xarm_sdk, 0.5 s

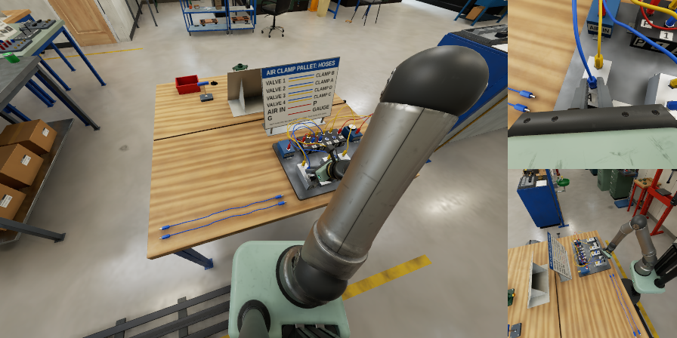R 440 -102 89, 53 40 -75, 60 -80 0, 14. Base. Head 0 55. Camera 3 150 714, 58 0 -82, 0 -100 0
arm.set_servo_cartesian([439.7, -101.6, 88.7, 179.9, -41.4, 37.1])
arm.set_gripper_position(104)
base.move(0.0, 0.0, 0.0)
head.move(0.1, 54.9)

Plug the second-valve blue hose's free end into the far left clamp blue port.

arm.set_servo_cartesian([440.9, -101.5, 83.7, 179.9, -41.6, 37.1])
arm.set_gripper_position(0)
base.move(0.0, 0.1, 0.0)
